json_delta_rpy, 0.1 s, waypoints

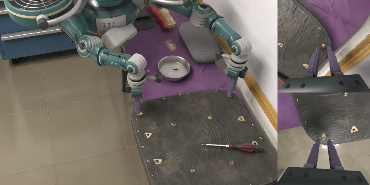R 419 36 107, 5 2 -100, 96 -27 4, 22. L 424 434 104, 5 3 -100, -65 76 -1, 22. Camera 1253 -187 1170, -64 17 -75, 25 97 1

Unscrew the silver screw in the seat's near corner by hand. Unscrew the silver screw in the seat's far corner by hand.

{"right": {"position": {"x": -0.2, "y": -0.1, "z": -0.3}, "rotation": {"roll": 0.0, "pitch": 0.1, "yaw": 0.1}}, "left": {"position": {"x": 0.2, "y": -0.1, "z": 0.3}, "rotation": {"roll": 0.0, "pitch": 0.1, "yaw": -0.4}}}
